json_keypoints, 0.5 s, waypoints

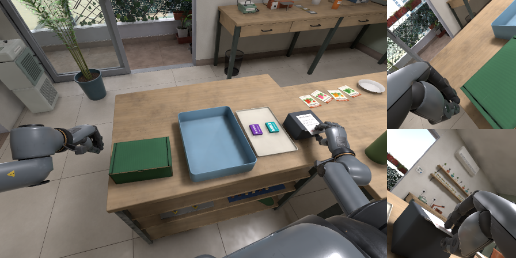R 396 -699 859, 68 -36 -64, 56 -31 77, 14, tips 17 30 123, 25 61 125, 6 60 125, -14 63 121. L 575 158 928, 3 -6 -100, -92 40 -5, 0, tips 17 -40 123, 24 -51 124, 6 -50 124, -13 -51 121. Base. Head -21 49. Camera 123 -28 1437, 62 -23 -75, -35 -94 0
{"right": {"points": [315.3, -655.4, 935.8, 386.7, -693.4, 845.5, 406.0, -704.0, 871.8], "thumb": [17.1, 29.6, 123.5], "index": [24.8, 61.2, 124.7], "middle": [5.6, 59.5, 125.3], "ring": [-14.0, 62.9, 120.7]}, "left": {"points": [571.6, 164.9, 1047.8, 565.8, 161.8, 927.6, 584.1, 153.9, 928.6], "thumb": [16.6, -40.1, 123.1], "index": [23.9, -51.4, 124.3], "middle": [5.6, -49.9, 124.3], "ring": [-12.9, -51.3, 121.1]}, "base": [0.0, 0.0, 0.000], "head": [-0.358, 0.850]}

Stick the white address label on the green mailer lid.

{"right": {"points": [315.3, -655.3, 936.0, 389.3, -694.7, 849.2, 403.0, -702.3, 867.7], "thumb": [17.2, 37.2, 123.5], "index": [24.4, 56.3, 124.9], "middle": [5.6, 58.5, 124.3], "ring": [-13.7, 55.3, 120.7]}, "left": {"points": [571.5, 165.1, 1047.8, 565.7, 161.9, 927.5, 584.1, 154.0, 928.5], "thumb": [16.6, -42.2, 122.6], "index": [23.8, -49.1, 123.5], "middle": [5.6, -49.9, 124.7], "ring": [-13.4, -51.2, 121.1]}, "base": [0.1, 0.0, 0.000], "head": [-0.356, 0.850]}
